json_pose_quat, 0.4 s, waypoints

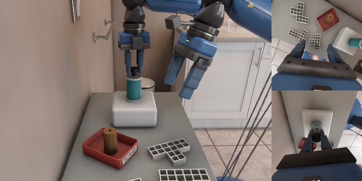R 542 126 184, 0 0 -100, -87 -50 0, 28. L 385 299 213, 31 19 -93, 53 -85 0, 76. Base. Camera 353 809 428, 23 -88 -41, -97 -26 1
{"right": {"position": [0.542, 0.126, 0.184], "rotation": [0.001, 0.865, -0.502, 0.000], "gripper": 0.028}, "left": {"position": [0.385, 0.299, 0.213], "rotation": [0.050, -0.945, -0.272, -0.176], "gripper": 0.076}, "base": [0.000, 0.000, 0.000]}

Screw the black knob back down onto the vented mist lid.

{"right": {"position": [0.542, 0.127, 0.184], "rotation": [0.001, 0.562, -0.827, -0.001], "gripper": 0.000}, "left": {"position": [0.386, 0.298, 0.214], "rotation": [0.052, -0.945, -0.272, -0.176]}, "base": [-0.001, 0.000, 0.000]}
